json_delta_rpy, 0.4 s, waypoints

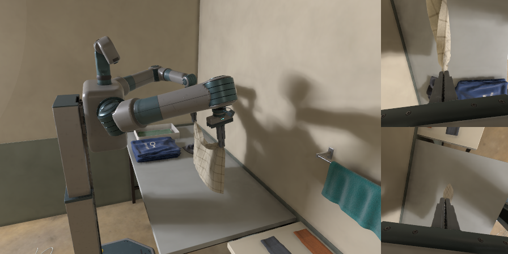R 592 -179 356, 15 0 -99, -98 -12 -14, 3. L 583 185 369, 14 1 -99, -99 2 -14, 2. Base. Camera 12 -1212 900, 34 87 -36, 93 -36 2

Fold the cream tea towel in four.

{"right": {"position": {"x": -1.0, "y": -15.4, "z": 40.2}, "rotation": {"roll": 0.6, "pitch": 0.4, "yaw": -5.3}, "grip": 0.01}, "left": {"position": {"x": 3.0, "y": 1.9, "z": 29.8}, "rotation": {"roll": 0.0, "pitch": 0.1, "yaw": 1.4}, "grip": 0.00}, "base": {"forward": 0.0, "left": 0.1, "turn_left": 0.0}}
